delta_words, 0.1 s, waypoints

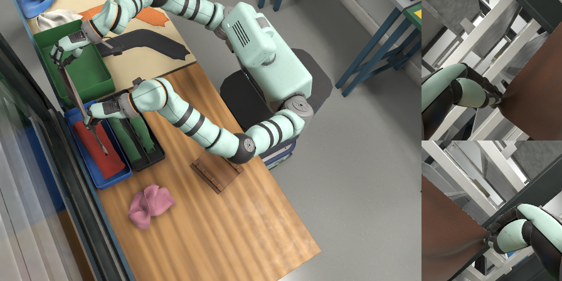R -360 791 574, -48 84 -27, -73 -55 -40, 0, tips 13 39 102, 17 46 105, 4 45 103. L -254 791 385, -54 82 -19, 78 57 27, 0, tips 13 -38 105, 18 -43 106, 3 -35 103. Base. Camera 1938, 8 91 40, 100 -8 0

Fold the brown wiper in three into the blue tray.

R up 1 tipnear 1t502513493i499487494m500496498 L left 1 cw 1 open 1t503478489i497518491m501503498 B500499500
